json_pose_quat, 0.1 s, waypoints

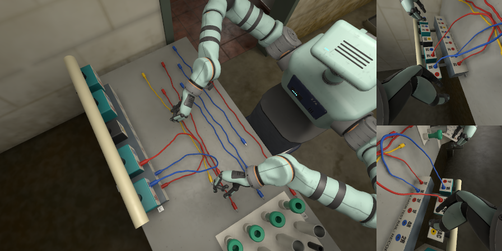R 651 -180 242, 61 -33 -72, 53 84 7, 12, tips 13 22 104, 13 57 105, 6 37 62. L 646 133 242, 59 36 -72, -56 83 -5, 12, tips 12 -22 105, 13 -56 105, 5 -37 62. Base. Camera 732 97 912, -15 -30 -94, -87 50 -2
{"right": {"position": [0.651, -0.180, 0.242], "rotation": [0.367, 0.269, 0.888, -0.074], "gripper": 0.012, "thumb": [0.013, 0.022, 0.104], "index": [0.013, 0.057, 0.105], "middle": [0.006, 0.037, 0.062]}, "left": {"position": [0.646, 0.133, 0.242], "rotation": [0.363, -0.282, 0.884, 0.085], "gripper": 0.012, "thumb": [0.012, -0.022, 0.105], "index": [0.013, -0.056, 0.105], "middle": [0.005, -0.037, 0.062]}, "base": [0.000, 0.000, 0.000]}

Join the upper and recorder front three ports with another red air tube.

{"right": {"position": [0.644, -0.218, 0.237], "rotation": [0.358, 0.334, 0.865, -0.111], "thumb": [0.013, 0.023, 0.104]}, "left": {"position": [0.637, 0.145, 0.237], "rotation": [0.355, -0.353, 0.857, 0.119], "thumb": [0.012, -0.021, 0.104], "index": [0.012, -0.057, 0.106]}}
